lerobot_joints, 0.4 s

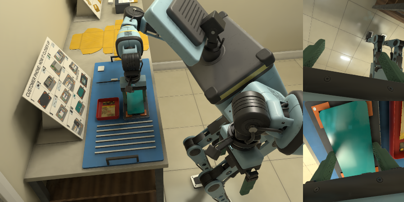R joints 143 39 -103 122 -78 82 1, 426 -144 861, 0 0 -100, 98 -18 0, 74. L joints 70 125 -5 122 134 -101 24, 279 425 1067, 0 0 -100, 0 -100 0, 110. Torso joints 288. Base. Camera 557 737 1662, -17 -72 -68, -96 27 -4
{"right_j1.pos": 143.2, "right_j2.pos": 39.2, "right_j3.pos": -102.6, "right_j4.pos": 122.1, "right_j5.pos": -78.1, "right_j6.pos": 82.2, "right_j7.pos": 1.0, "right_grip.pos": 67, "left_j1.pos": 69.8, "left_j2.pos": 125.1, "left_j3.pos": -4.5, "left_j4.pos": 122.1, "left_j5.pos": 133.6, "left_j6.pos": -101.2, "left_j7.pos": 23.8, "left_grip.pos": 100, "t1.pos": 287.9, "forward.pos": 0.0, "left.pos": 0.0, "turn_left.pos": 0.0}

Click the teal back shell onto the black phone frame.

{"right_j1.pos": 141.8, "right_j2.pos": 39.0, "right_j3.pos": -103.5, "right_j4.pos": 122.2, "right_j5.pos": -79.9, "right_j6.pos": 81.2, "right_j7.pos": 1.2, "right_grip.pos": 54, "left_j1.pos": 69.3, "left_j2.pos": 125.1, "left_j3.pos": -4.2, "left_j4.pos": 121.9, "left_j5.pos": 133.5, "left_j6.pos": -101.1, "left_j7.pos": 23.8, "left_grip.pos": 100, "t1.pos": 287.6, "forward.pos": 0.0, "left.pos": 0.1, "turn_left.pos": 0.0}
